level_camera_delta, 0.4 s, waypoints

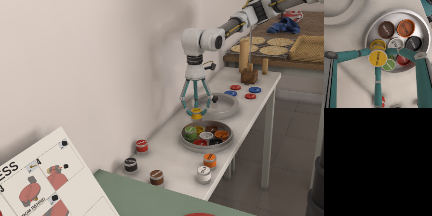R 89 627 1214, 0 100 -1, -6 -1 -100, 38, tips 0 -26 199, 22 12 199, -23 13 199. Camera 724, -3 44 90, 100 8 0

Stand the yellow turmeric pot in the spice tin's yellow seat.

R501516499500500500485t500511497i483492495m517490494
